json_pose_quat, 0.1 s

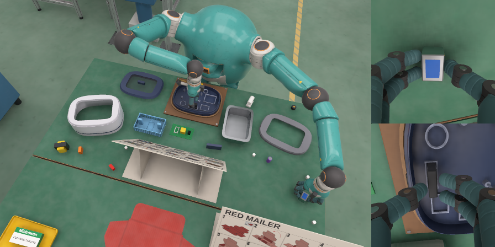R 344 12 72, -4 -1 -100, -99 -17 4, 13, tips 0 -15 145, 12 15 147, -12 15 147. L 554 615 27, 0 -1 -100, 23 97 -1, 24, tips 0 20 146, 12 -21 146, -12 -20 147. Base. Camera 1038 298 1100, -47 -22 -86, -43 90 0
{"right": {"position": [0.344, 0.012, 0.072], "rotation": [0.015, 0.764, -0.645, -0.010], "gripper": 0.013, "thumb": [0.000, -0.015, 0.145], "index": [0.012, 0.015, 0.147], "middle": [-0.012, 0.015, 0.147]}, "left": {"position": [0.554, 0.615, 0.027], "rotation": [0.002, -0.116, -0.993, 0.005], "gripper": 0.024, "thumb": [0.000, 0.020, 0.146], "index": [0.012, -0.021, 0.146], "middle": [-0.012, -0.020, 0.147]}, "base": [0.000, 0.000, 0.000]}

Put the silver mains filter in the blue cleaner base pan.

{"right": {"position": [0.344, 0.012, 0.075], "gripper": 0.014, "thumb": [0.000, -0.016, 0.145], "middle": [-0.012, 0.015, 0.146]}, "left": {"gripper": 0.022, "index": [0.012, -0.022, 0.146], "middle": [-0.012, -0.019, 0.147]}}
